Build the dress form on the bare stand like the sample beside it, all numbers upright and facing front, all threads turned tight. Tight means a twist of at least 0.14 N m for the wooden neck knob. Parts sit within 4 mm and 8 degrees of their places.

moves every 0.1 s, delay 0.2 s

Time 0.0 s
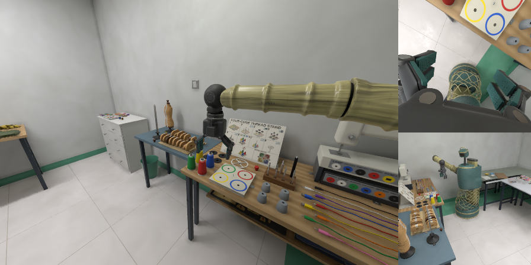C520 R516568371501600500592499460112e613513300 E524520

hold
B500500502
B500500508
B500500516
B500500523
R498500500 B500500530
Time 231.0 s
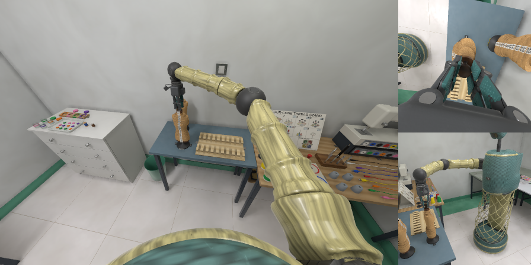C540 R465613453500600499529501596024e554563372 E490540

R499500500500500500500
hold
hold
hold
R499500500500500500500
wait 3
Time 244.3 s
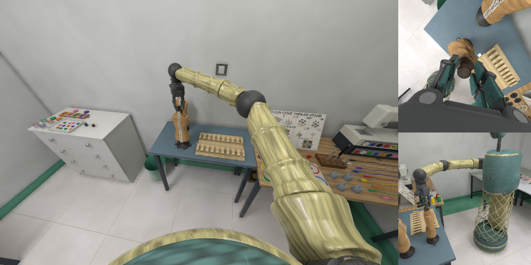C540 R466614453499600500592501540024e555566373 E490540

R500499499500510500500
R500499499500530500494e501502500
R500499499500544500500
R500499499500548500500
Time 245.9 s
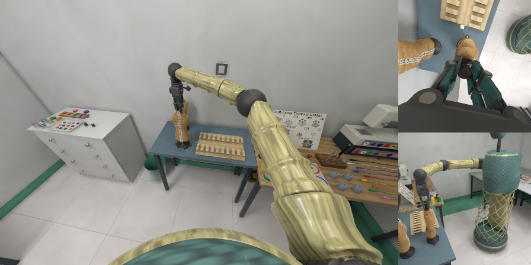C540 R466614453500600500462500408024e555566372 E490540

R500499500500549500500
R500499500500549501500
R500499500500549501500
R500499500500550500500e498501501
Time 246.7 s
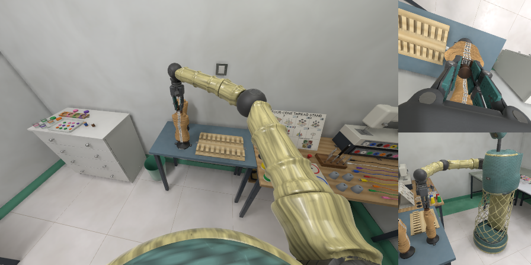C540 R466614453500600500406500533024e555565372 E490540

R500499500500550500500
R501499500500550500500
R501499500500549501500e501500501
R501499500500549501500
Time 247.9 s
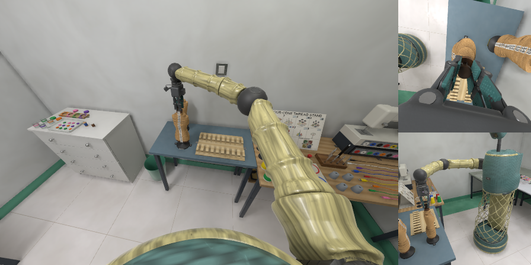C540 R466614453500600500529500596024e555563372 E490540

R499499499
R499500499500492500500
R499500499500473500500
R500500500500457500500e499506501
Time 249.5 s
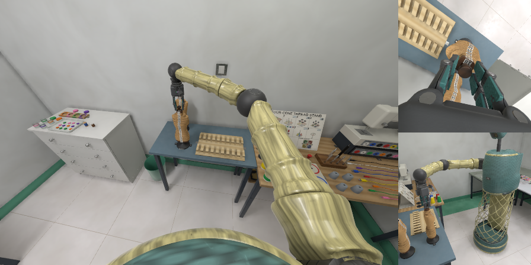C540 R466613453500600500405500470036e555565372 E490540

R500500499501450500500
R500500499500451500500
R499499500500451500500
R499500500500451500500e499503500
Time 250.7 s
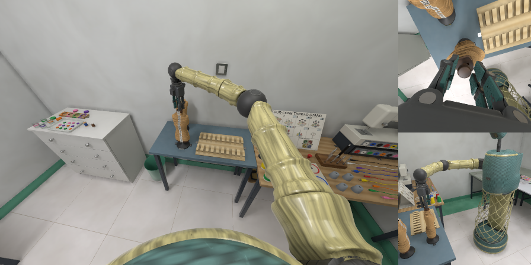C540 R466613453500600500584500446036e555566373 E490540

R500499500500451500500
R500499499501451500500
R500500499501466500500
R500500500500486500500
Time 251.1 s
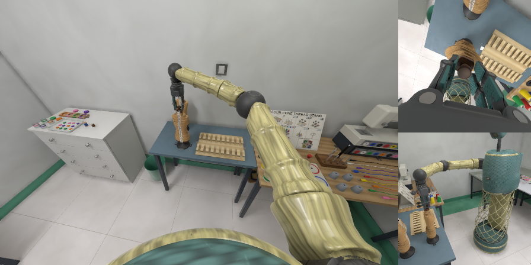C540 R466614453500600500598500519036e555567373 E490540

hold
R499500500500500500482
hold
hold
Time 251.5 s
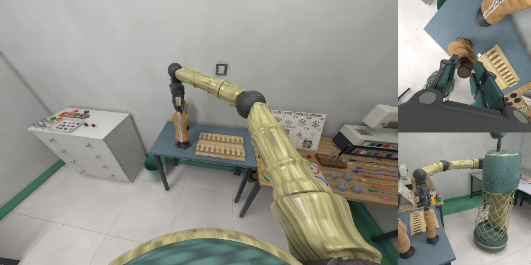C540 R466614453500600500592500540036e555567373 E490540

hold
hold
R500499500500515500500
R500499500500536500500
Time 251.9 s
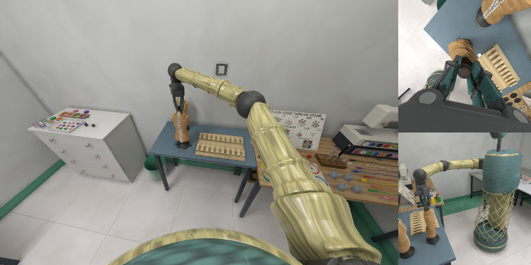C540 R466614453500600500592500540024e555567373 E490540

R500499500500547500500
R500499500500549500500e500502500
R500499500500549500500
R500499500499550500500
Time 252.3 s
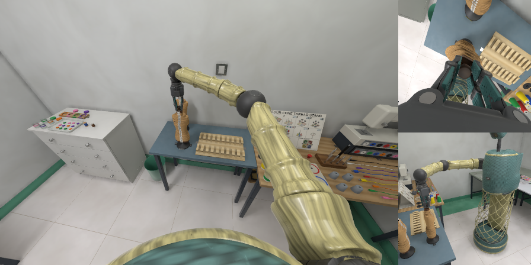C540 R466614453500600500599500487024e555567373 E490540

R500499500500550500500
R500499500500549500500
R500499500500549500500
R500499500500549500500
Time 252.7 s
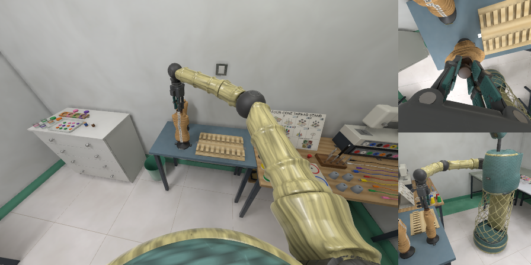C540 R466614453500600500563500422024e555566373 E490540

R500499500500549500500e500503500
R500499500500549500500
R500499500500550500500
R500499500500550500500
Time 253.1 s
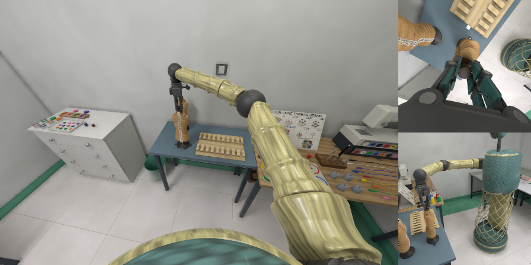C540 R466614453500600500493500400024e555566373 E490540

R500499500500550500500
R500499500500549501500
R500499500500549501500
R500499500500549500500
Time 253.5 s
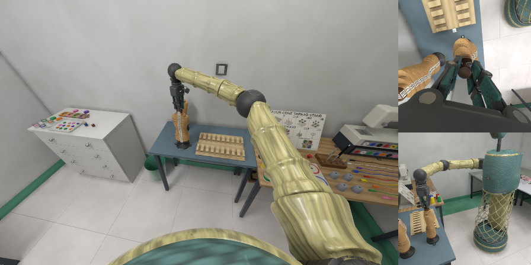C540 R466614453500600500426500433024e555566372 E490540

R500499500500549500500
R500499500500549500500e500502500
R500499500500549500500
R500499500500550501500
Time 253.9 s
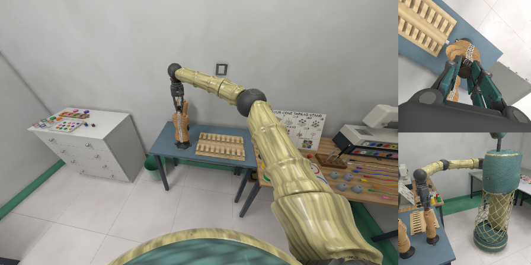C540 R466614453500600500400500501024e555565372 E490540

R500499500500549501500
R500499500500549500500
R500499500500550500500
R500498500500550500500
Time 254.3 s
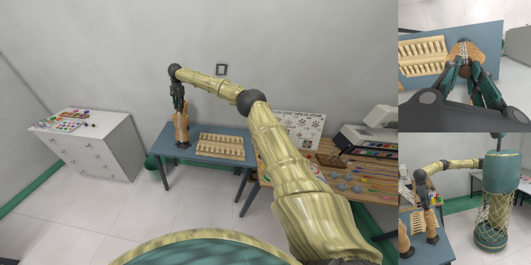C540 R466614453500600500428500570024e555565372 E490540

R500498500500549500500
R500498500500549500500
R500498500500545500500e501501499
R500498500500527500500
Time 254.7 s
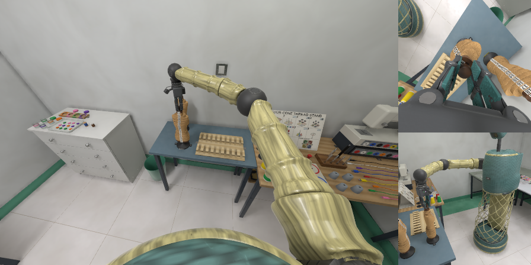C540 R466614453500600500495500600024e555563372 E490540

hold
hold
R500498500500500501512
hold
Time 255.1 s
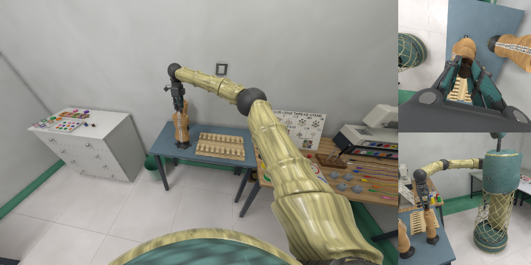C540 R466614453500600500529500596024e555564372 E490540

R500498500500499500500
hold
hold
R500500499500487500500
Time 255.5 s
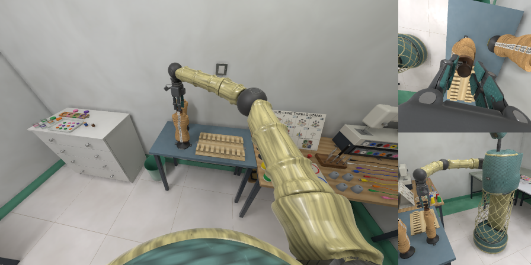C540 R466613453500600500528500596036e555564372 E490540

R500500499500467500500
R500500500500454500500
R500500500500451500500
R500500499501450500500
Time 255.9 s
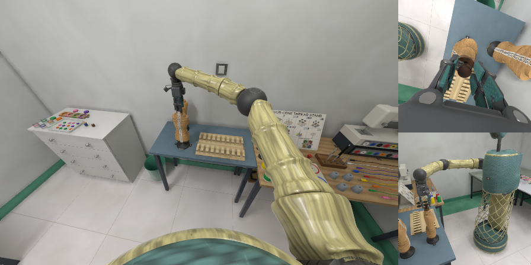C540 R466613453500600500496500600036e555564372 E490540

R500500499501451500500
R500499500500451500500
R499500500500450500500e498505501
R499500500500451500500
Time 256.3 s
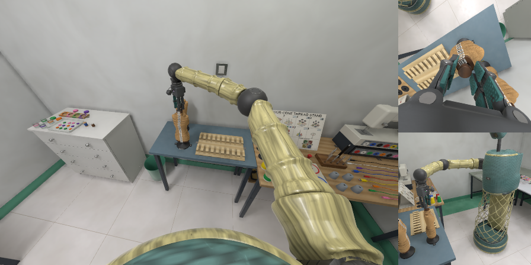C540 R466614453500600500428500570036e555564372 E490540

R500500500501451500500
R500500500501451500500
R500500499500451500500
R500500499500450499500
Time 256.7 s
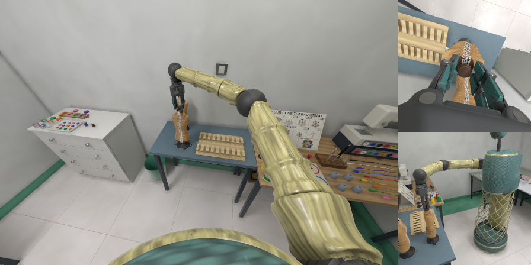C540 R466613453499600500400499501036e555565372 E490540

R500500500501451500500
R500499500500451500500
R500499500500451500500e498504501
R499500500500450500500
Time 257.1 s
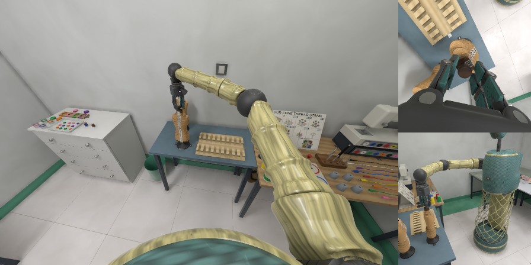C540 R466614453500600500426500432036e555565372 E490540

R499501499500451500500
R500499499501451500500
R500499500501451500500
R500499500500451500500
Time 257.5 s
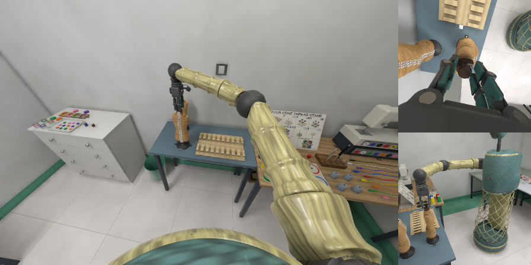C540 R466614453500600500493500400036e555566372 E490540

R499500500500451500500
R499500500500451500500
R500500499500450500500e500504500
R500499499501450500500
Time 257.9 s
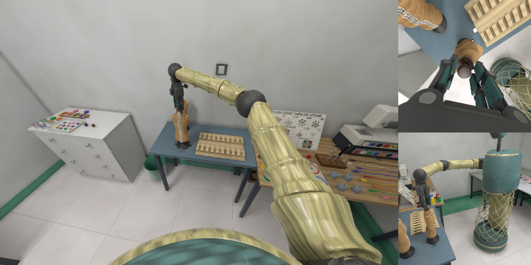C540 R466614453499600500563500423036e555566372 E490540

R500500500501451500500
R500499500500451499500
R500500500500451499500
R500500500500454500500
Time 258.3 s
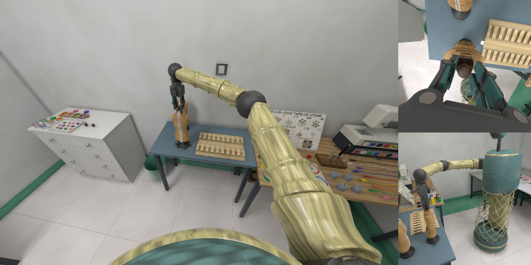C540 R466614453499600500599501487036e555567373 E490540

R500500500500472500500
R500499500500490500500
hold
R499500499500500500482
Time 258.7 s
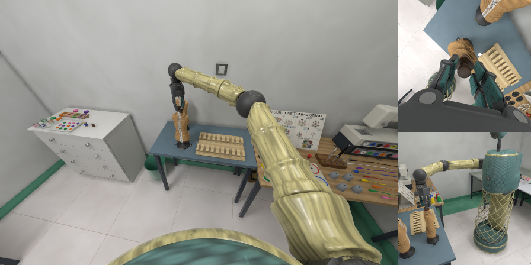C540 R466614453500600500592500540036e555566372 E490540

R500500499
hold
hold
R500499500501504500500
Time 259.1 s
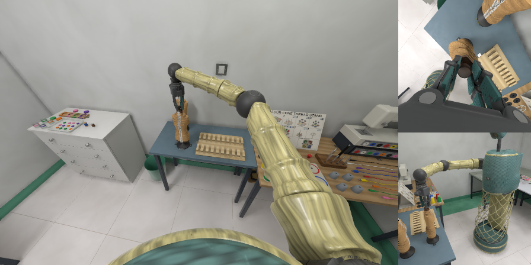C540 R466614453500600499591501541024e555566372 E490540

R500499500500522500500
R500499500500540500500e500503500
R500499500500548500500
R500499500500549500500
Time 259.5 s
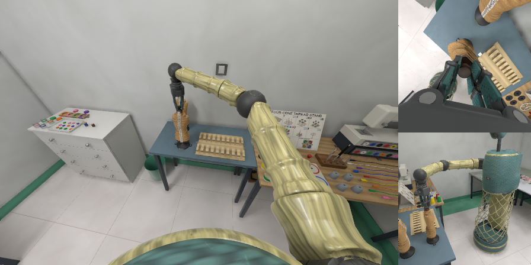C540 R466614453500600500598500519024e555567373 E490540

R500499500500549500500
R500499500500549500500
R500499500500549500500
R500499500500550500500
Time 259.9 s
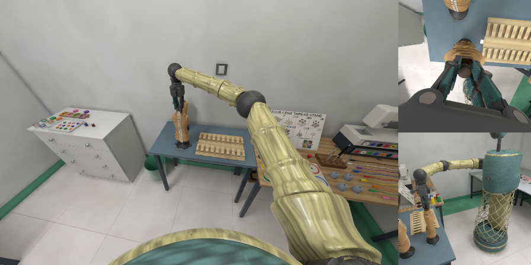C540 R466614453500600500585500447024e555566373 E490540

R500499500500549500500
R500499500500549500500e501502499
R500499500500550501500
R500499500500550501500
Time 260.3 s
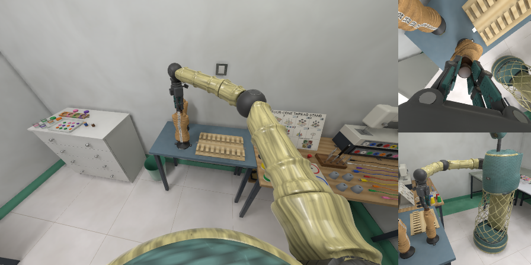C540 R466614453500600500525500403024e555566372 E490540

R500499500499550500500
R500499500499549500500
R500499500500549500500
R500499500500549501500
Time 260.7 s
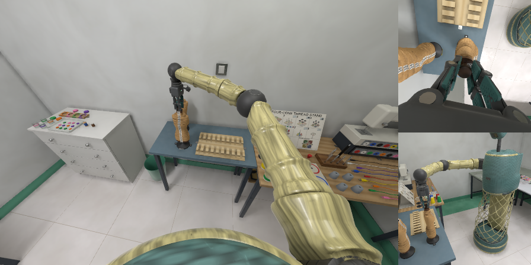C540 R466613453500600500452500413024e555565372 E490540

R500499500500549501500e502501500
R500499500500549500500
R500499500500550500500
R500499500500550500500
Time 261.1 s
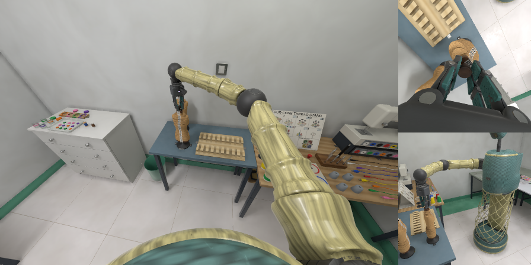C540 R466614453500600500405500469024e555565372 E490540

R500499500500549500500
R500499500500549500500e500500500
R500499500500550501500
R500499500500549501500
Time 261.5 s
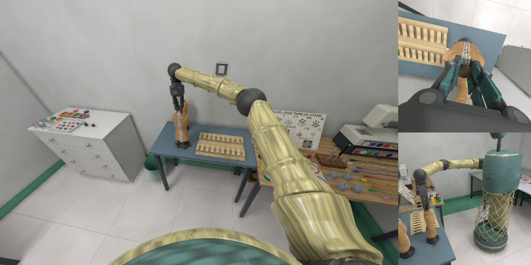C540 R466614453500600500410500543024e555564372 E490540

R500499500500549500500
R500499500500550500500e500499500
R500499500500549500500
R500499500500549500500
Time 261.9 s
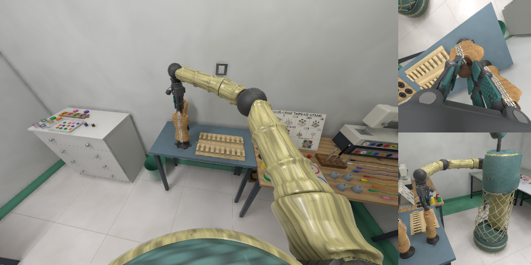C540 R466614453500600500464500593024e555564372 E490540

R500499500500540500500
R500498500500520500500
hold
hold
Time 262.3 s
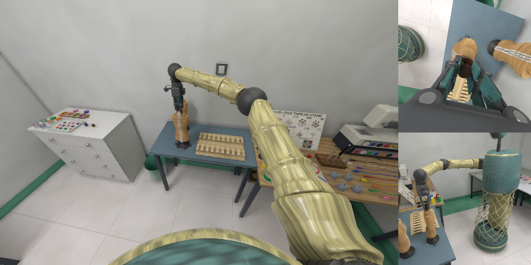C540 R466614453500600500526500597024e555563372 E490540

R500498500500500500512
hold
hold
hold
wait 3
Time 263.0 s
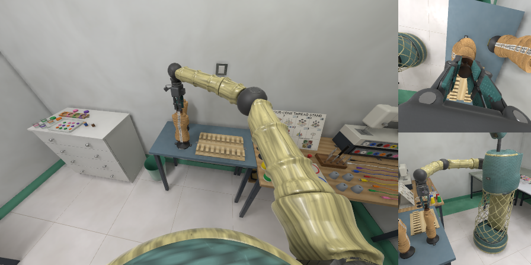C540 R466614453500600500528500596024e555563372 E490540

hold
R500501499500498500500
R500501499500481500500
R500500500500462500500e499505501
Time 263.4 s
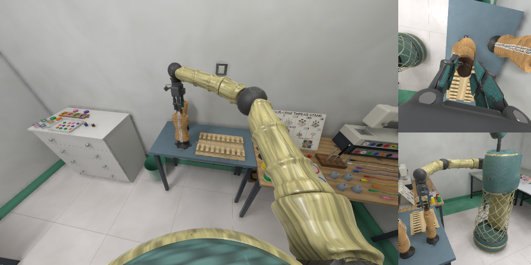C540 R466613453500600500527500596036e555563372 E490540

R499499500500453500500
R499500500500451500500
R500500499500451500500
R500500499500450500500
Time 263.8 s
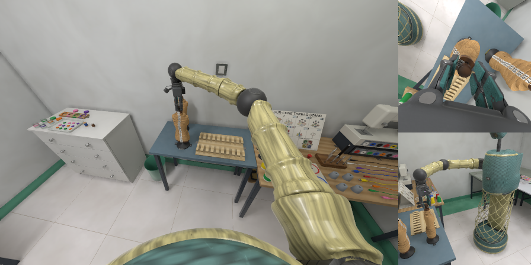C540 R466614453500600500471500596036e555564372 E490540

R500499500501450500500
R500499500501451500500
R500500499500451500500
R500500499500451500500e499504501
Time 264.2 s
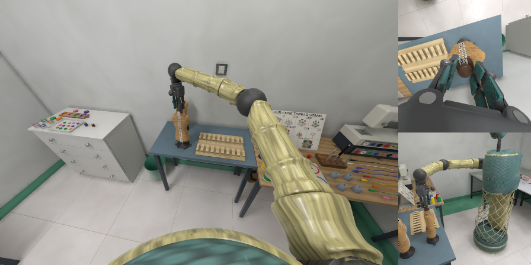C540 R466613453500600500409500541036e555564372 E490540

R500500500500451500500
R500500500501450500500
R499500500501451500500
R500500500500451500500
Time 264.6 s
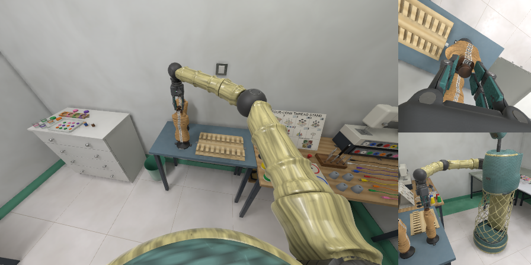C540 R466613453500600500403500476036e555565372 E490540

R500500500500451500500
R500500500500450500500
R500499499500451500500e499505501
R499499499501451500500
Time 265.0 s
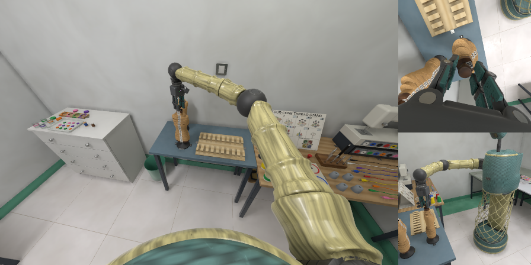C540 R466613453499600500446499416036e555565372 E490540

R499500500501451500500
R500500500500451499500
R500499500500451499500
R500499500500451500500
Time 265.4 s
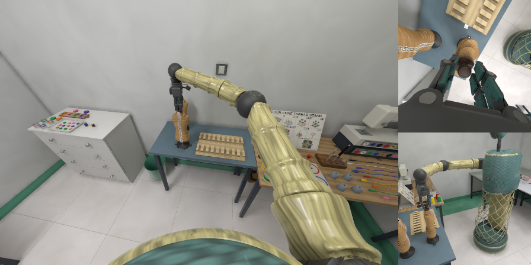C540 R466614453500600500518500402036e555566373 E490540

R500500499500450500500
R500500499500451500500
R500500500501451500500
R499499500501450500500e501503500
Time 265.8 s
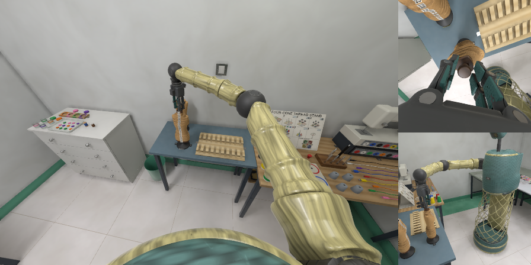C540 R466614453500600500581500441036e555566373 E490540

R499499500500450500500
R500500500500451500500
R500500500500459500500
R500500499500478500500
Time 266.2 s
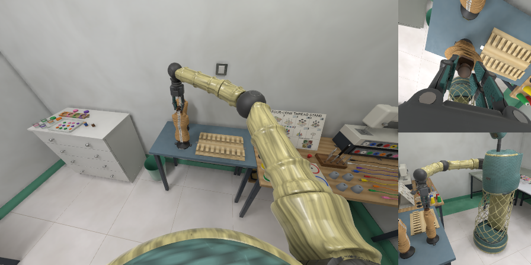C540 R466613453500600500599500513036e555567373 E490540

hold
hold
R500499500500500500482
hold
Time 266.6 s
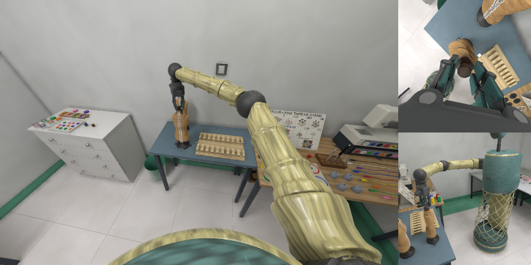C540 R466613453499600500591501540036e555567373 E490540

hold
hold
R500500500500508500500
R500500500500527500500
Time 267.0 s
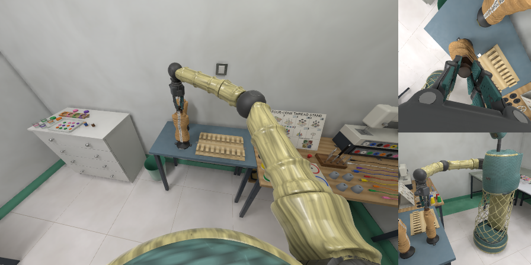C540 R466613453499600500591501541024e555567373 E490540

R500500500500543500500
R500500500500549500500e499501501
R500500500500549500500
R500500500500550500500
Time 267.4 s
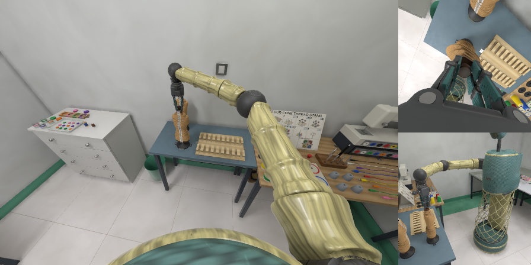C540 R466613453500600500600500495024e555566373 E490540

R500500500499550500500
R500500500499550500500
R500500500500549500500
R500500500500549500500e502502499
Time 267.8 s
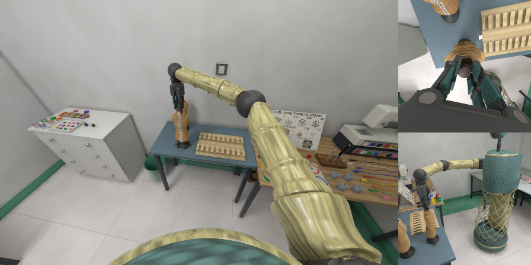C540 R466614453500600500562500421024e555566373 E490540

R500499500500550500500
R500499500500550500500
R500499500500549500500
R500499500500549500500
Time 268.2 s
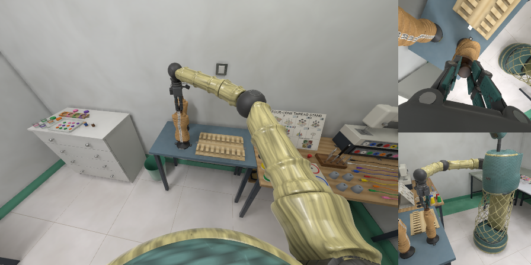C540 R466613453500600500500500400024e555566372 E490540

R500499500500550500500
R500499500500550501500e500501501
R500499500500549501500
R500499500500549500500
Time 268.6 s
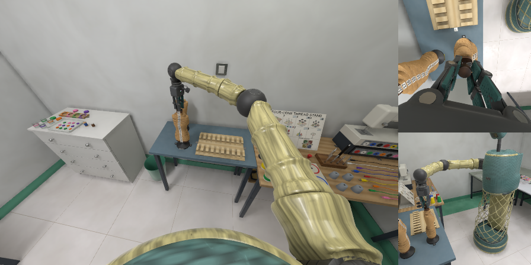C540 R466613453500600500432500427024e555565372 E490540

R500500500500490500500
hold
hold
hold
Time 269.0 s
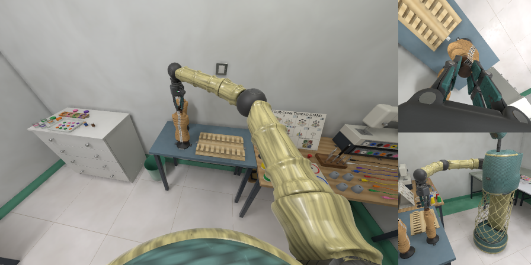C540 R466613453500600500415500448024e555565372 E490540

hold
R500500500500510500500
R500500500500520500500
R500500500500522500500
